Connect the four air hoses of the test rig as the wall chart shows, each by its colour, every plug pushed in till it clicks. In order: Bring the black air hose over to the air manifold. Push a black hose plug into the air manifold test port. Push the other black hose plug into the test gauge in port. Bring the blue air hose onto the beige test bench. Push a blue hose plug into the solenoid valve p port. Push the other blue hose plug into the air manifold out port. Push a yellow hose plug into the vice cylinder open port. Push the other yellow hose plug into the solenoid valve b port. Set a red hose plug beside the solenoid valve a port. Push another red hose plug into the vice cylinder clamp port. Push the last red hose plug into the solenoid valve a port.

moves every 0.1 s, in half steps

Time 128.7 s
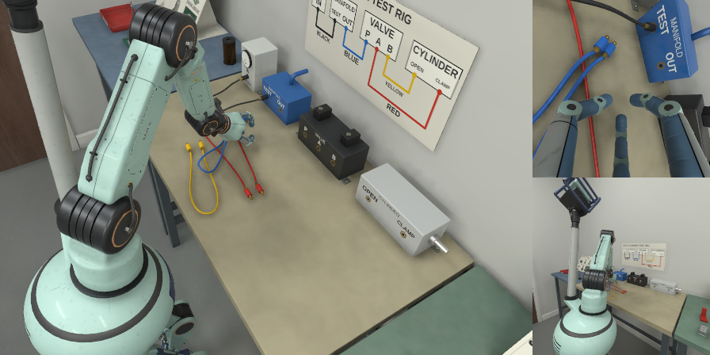C546 R489717510546567558589463473029t500477647i520511647m480511647e452595438

R452494502480496515500
R454494503478494516500
R456494502478494516500
R457494504482496517500
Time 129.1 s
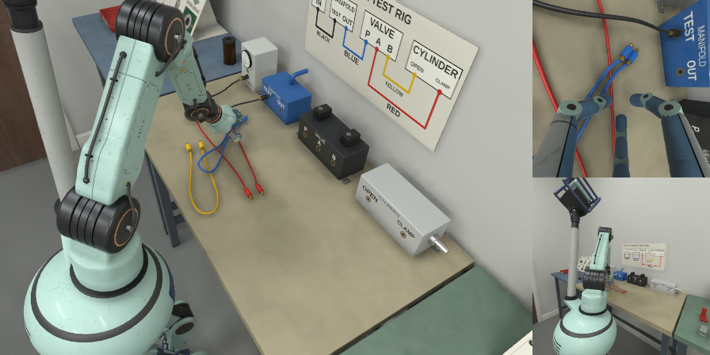C546 R478716510535581547593470482029t500477647i520511647m480511647e447591436

R472496504489498510500
R488498502495498504500
hold
hold
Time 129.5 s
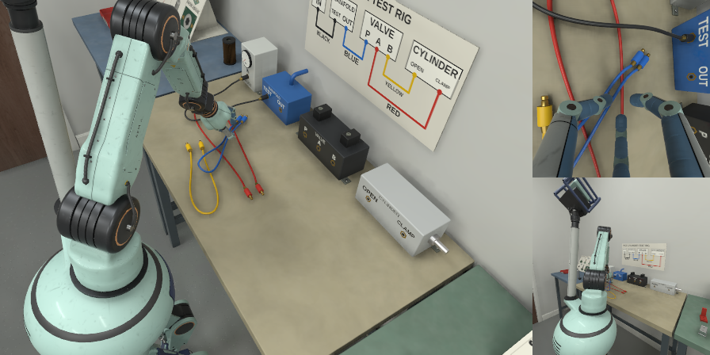C546 R474715511531585543595473484029t500477647i520511647m480511647e446590435

hold
hold
R507510495502494499500
R509518490504488499500
R507524489503488497500
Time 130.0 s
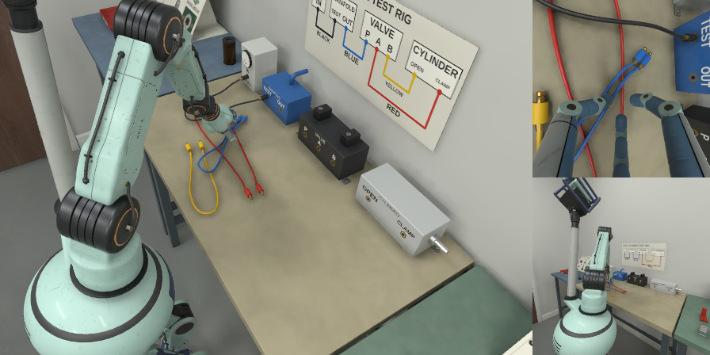C546 R475717510529584546596473488029t500477647i520511647m480511647e447591435

R506528492503490497500
R504526494503494497500
R502518495504496499500t500505500i496498500m504498500
R501514491506498498500t500504498i495497498m504498498
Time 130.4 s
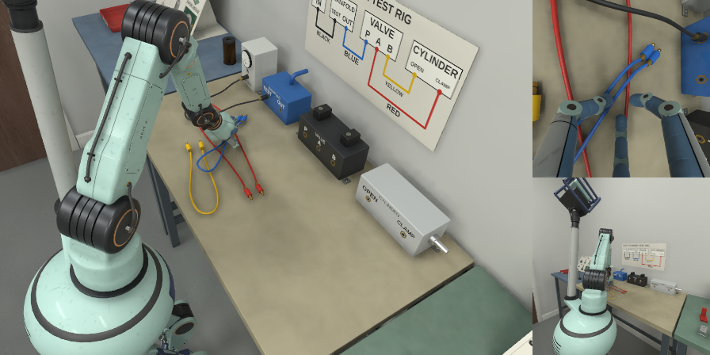C546 R476722508528582549596471493028t500478647i519511647m481511647e450593438

R499512485t500505500i495497500m504498500
R497510484503500497500t500505500i495497500m504498500
R497508486505500496500t500503501
R496508489t500504500i495497500m504498500
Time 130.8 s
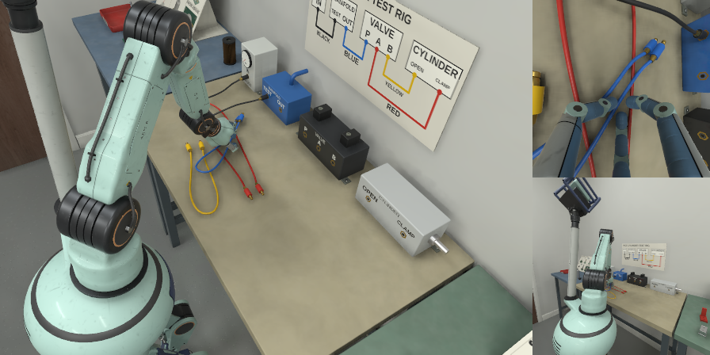C546 R475724506530580552595470492015t500486646i513508647m486509646e450594438

R498508494504500499500t500504501i495497500m503497501
Ri495497500m503497501
R499504498t500503501i495497500m503497501
R502498495499502498500t500504501i495497500m504496500
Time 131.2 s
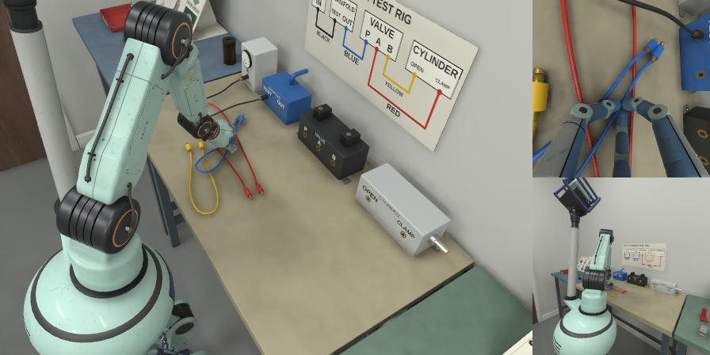C546 R475724505530578554595469491005t500490647i508505647m490508647e450594438

R507492489501506497500t500505500i495497499m505495499
R513488476503516497500t500507499i494496499m502498499
R517488464504526499500t500503498i493496499
R522494454502534499500t500506497i495496497m507494496
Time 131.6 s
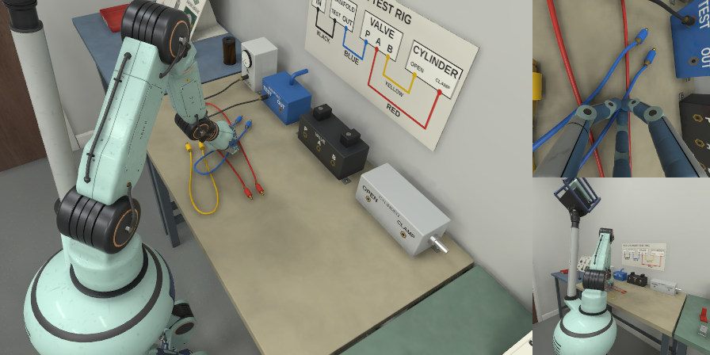C546 R477722500537577552593468480002t500491648i505504649m490508648e450592436

R526500447500536500500t500510495i490493493m512491493
R526504447499534498500t500514493i487491490m516489491
R523506450499534498500t500514493i486491490m516489491
R519508462500528500500
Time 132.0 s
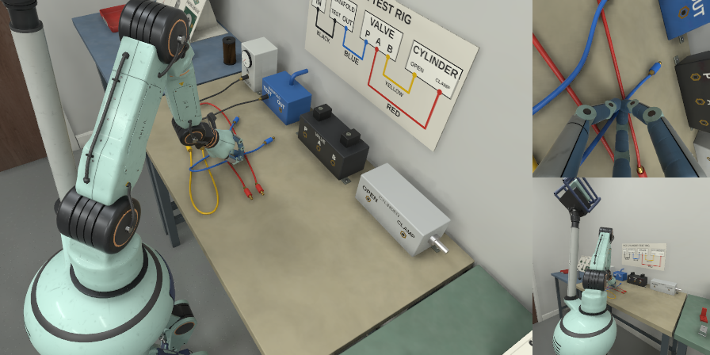C546 R483722490549576542586468459000t500492648i504503647m492506648e449592436

R512508475500520500500
R507508485498514501500m515490490
R504506492
Rt500514493
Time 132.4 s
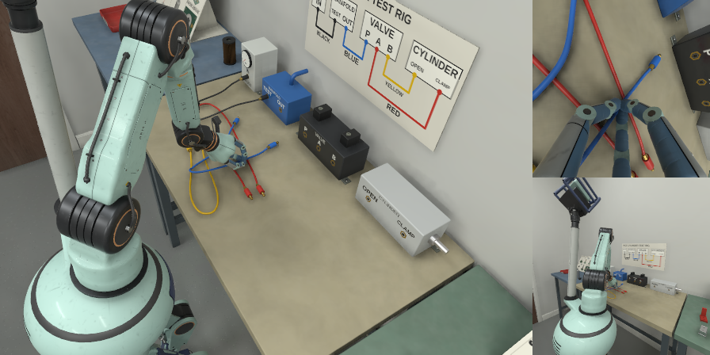C546 R485723484554577535579468448000t500492648i504503647m492506648e449592436

R501504497500502500500
hold
hold
R500502500t500513493i487492491
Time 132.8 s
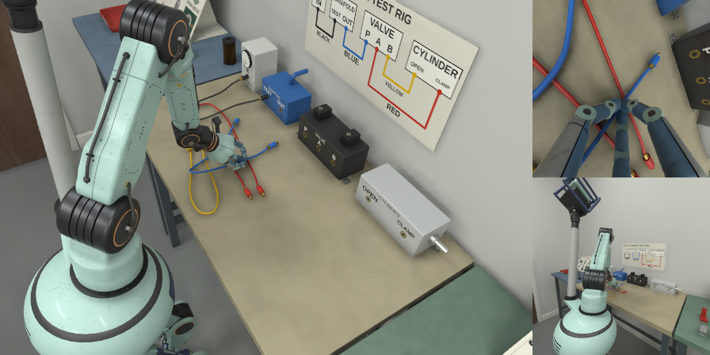C546 R485723484554576535579468447000t500492648i504503647m492506648e449592436

R500500500t500507495i494496493m508494493
R500500500t500495498i506503498m497500497
R500496500t500486499i515508499m489505499
R500488500t500485500i516509501m488505500
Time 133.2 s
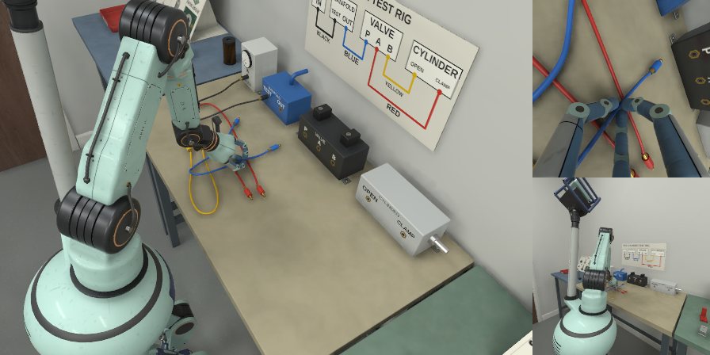C546 R485723484554577535579468447014t500484646i511507645m487508646e449592436

R501478502499498498500t500488500m490505500
R506468504502494495500t500496500i505503501m495503500
R514464510507492489500m499501500
R528470520510490486500t500501500
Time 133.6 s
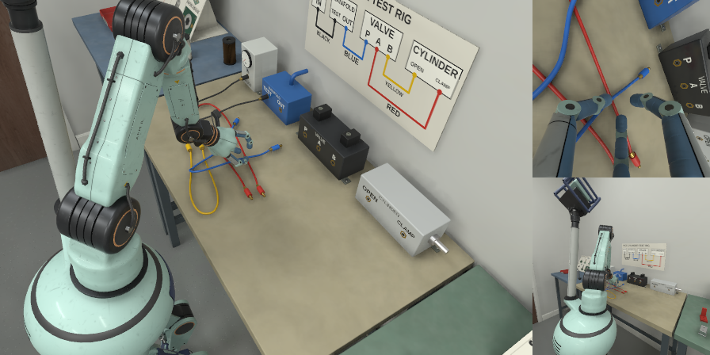C546 R487717485556573538579466449030t500476647i520512647m480512646e448588432

R540480531510490486500
R543490532507492489500
R534498526506494494500
R520500516505496496500
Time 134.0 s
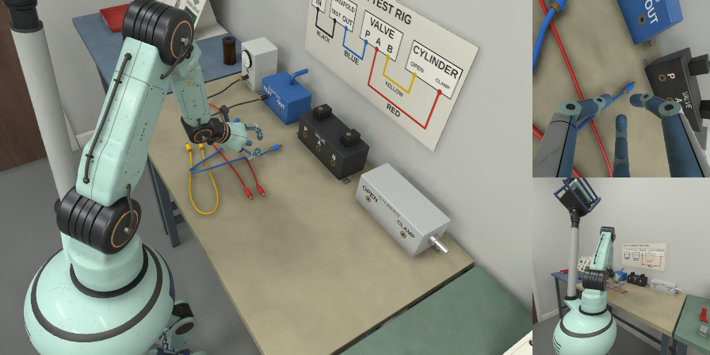C546 R496714492559566547580463452030t500477647i520512647m480512646e452590433

R506500506501498497500
hold
R500500500
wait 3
R515504506
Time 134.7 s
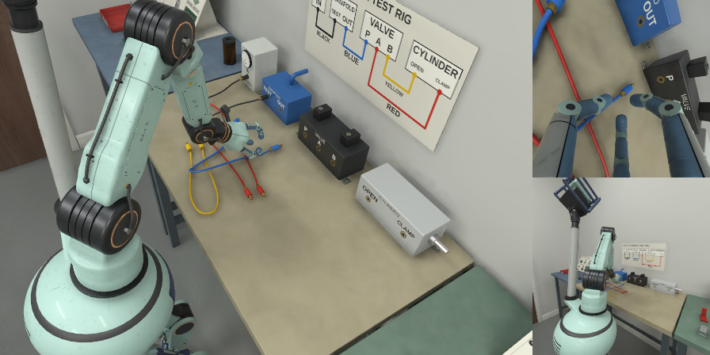C546 R496714493559566547580462453030t500477647i520512647m480512646e452591433

R530506513500502500500
R540510518500506500500
R543512521500508500500
R541516522500510500500
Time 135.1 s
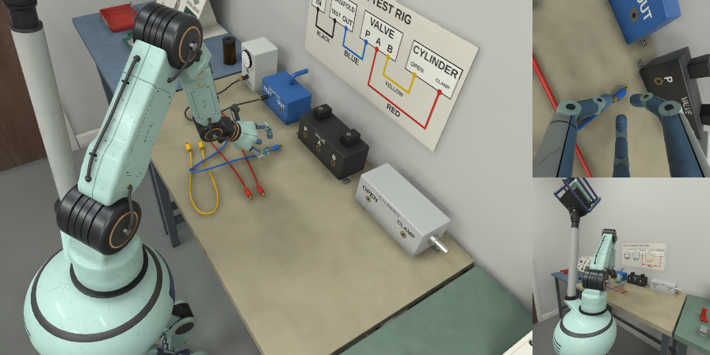C546 R504716496561566545578462450030t500477647i520512647m480512646e456595435

R539518520500510500500
R529522515500508500500
R518524509
R508522504
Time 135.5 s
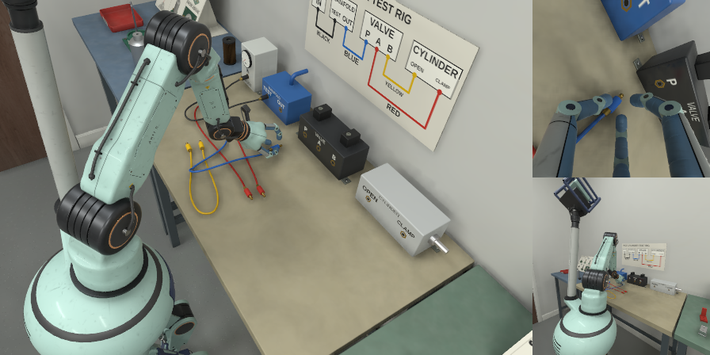C546 R511721500563566541575462446030t500477647i520512647m480512646e459600439

R503518501
R500516500
R498516501t500504500i497498500m503498500
R498514501t500502499i495497498m504498498
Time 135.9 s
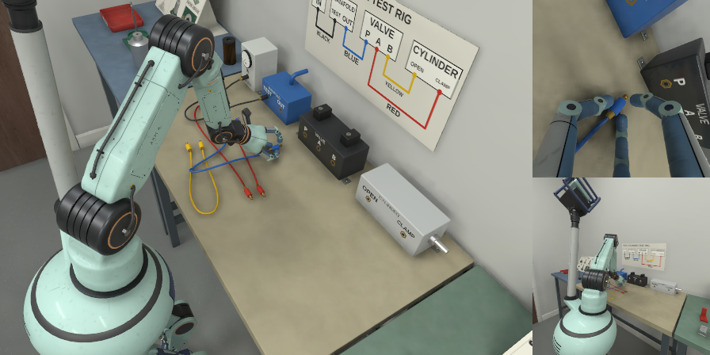C546 R511724500563565542575462446027t500480646i519511647m482512646e460603441

R501514497t500504499i491495496m507494497
R501512497t500505498i489493494m509493495
R501512497i491495496m507494497
Ri495497498
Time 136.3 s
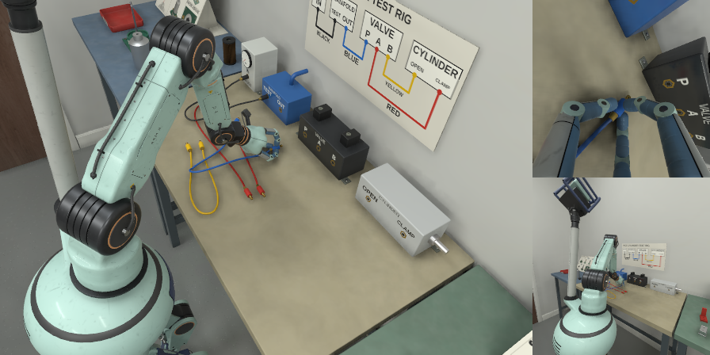C546 R511725500563565542575462445012t500486643i510506642m487510644e460603442

hold
Rm505494497
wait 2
R501504497499500498500
R501496497502500495500
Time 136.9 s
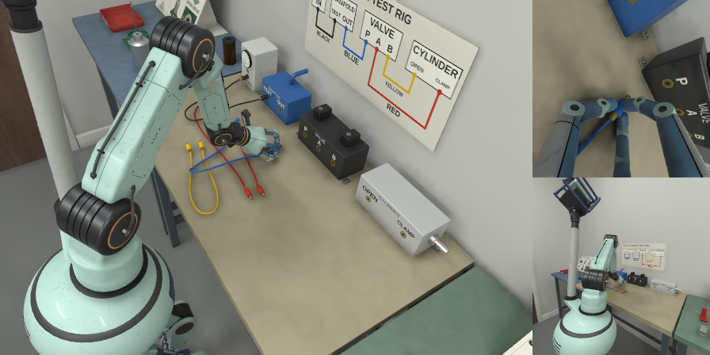C546 R511724500564564542574462445011t500485644i509505643m487510644e460603442

R499490498507500489500
R497482499511502482500i499500500m504495498
R495476498512500479500t500502500i502501502m502496499
R495472498512500481500t500503499i501501501m503495498
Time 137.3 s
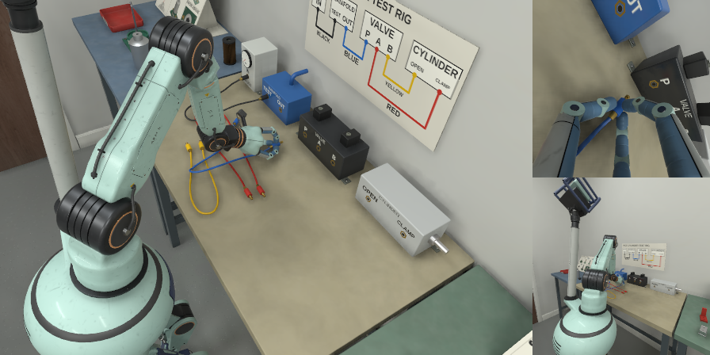C546 R511720500571552547569457442012t500484645i509505643m487509645e459604443

R497468499512500481500t500502500m502496499
R497468499511500483500t500501500i502501501m500498500
R499480498
R499492498t500502499m501497499
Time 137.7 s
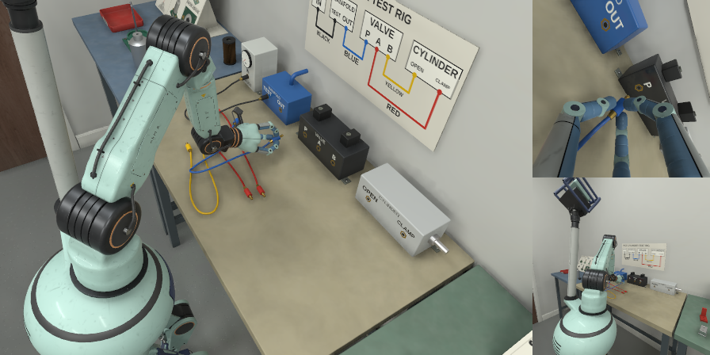C546 R510714499575543550566455439014t500483645i511506644m486509645e458604443

R500498500501500497500t500503499
Rm502498499
R500502500
R503500501i499500500m503498499
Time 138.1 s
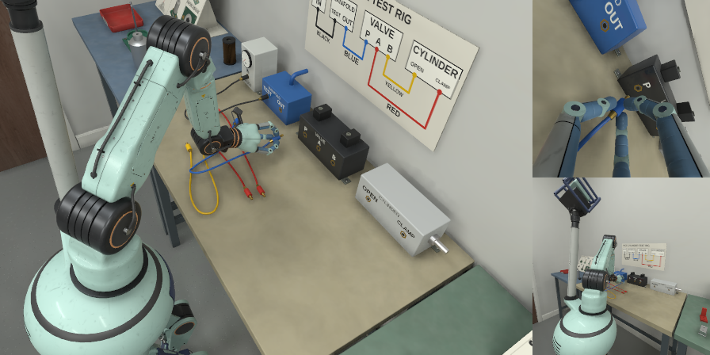C546 R510714499576542550565455439014t500484645i511506644m486509645e458604444

R513490506i499499500m503497499
R525482510499500503500
R527484510498498505500
R524488509497494510500
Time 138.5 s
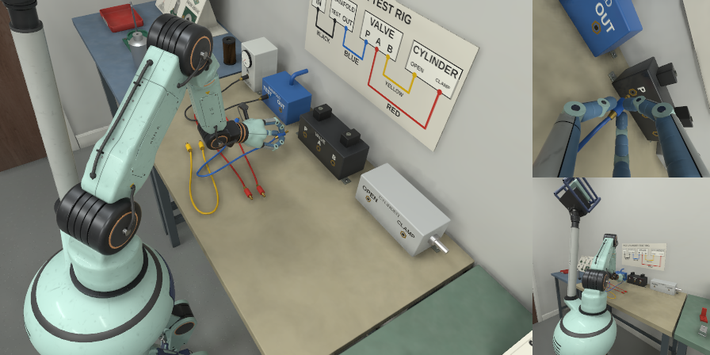C546 R515711502574545550567456440013t500484645i510505644m486509646e459602441

R527498503494490515500
R529506498494490519500t500504499i498499499m504496498
R532510495493496522500t500505498i497499498m506496497
R533514493491500522500t500506498i496498498m507495497
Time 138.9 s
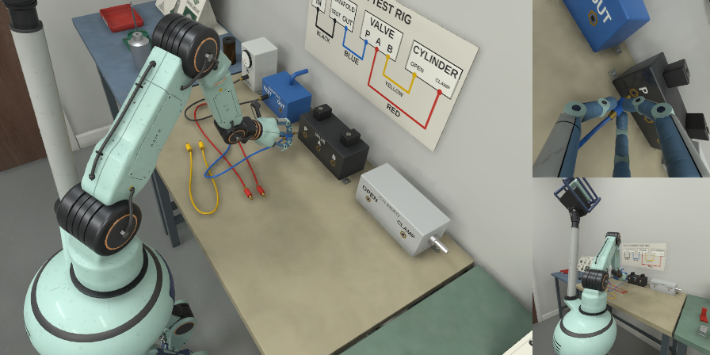C546 R521713501564557551575463446011t500485645i509505643m487509646e463599436

R526512495493500517500t500507497i496498498m508494496
R518510496496502512500t500508496i496497498m508493495
R509506497496502508500t500505498i499499500m506494497
R504502501
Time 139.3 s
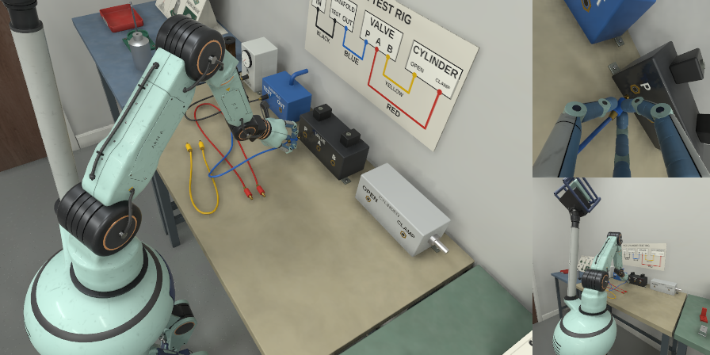C546 R525715500560564548578467446010t500485645i508504643m487509646e465599434

R503500501501500502500
Rt500506497m506494496
hold
hold
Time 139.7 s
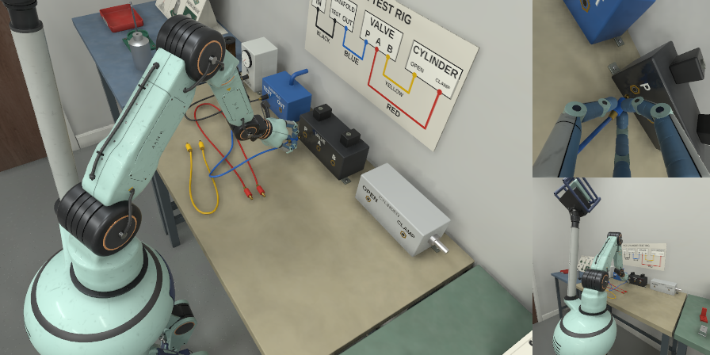C546 R525715500560564548578468446010t500485645i508504643m487509646e466599433

hold
R509498507497506497500
R515494514492510496500
R513496514i501500500m505493496
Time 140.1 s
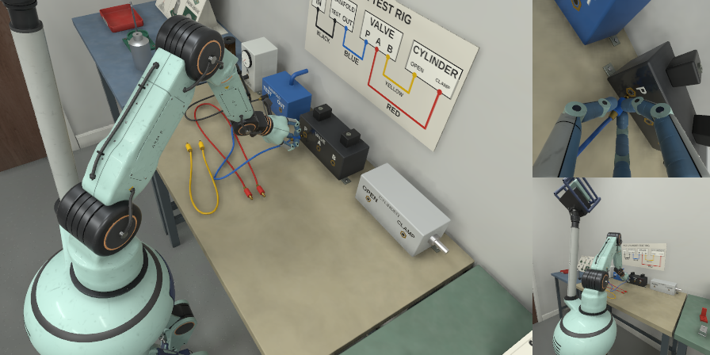C546 R527715502563564544575465444010t500485645i508504643m487509646e465600435

R511500509497502499500
R510502503
R506504500
R506504500t500505498i500501501m504493497
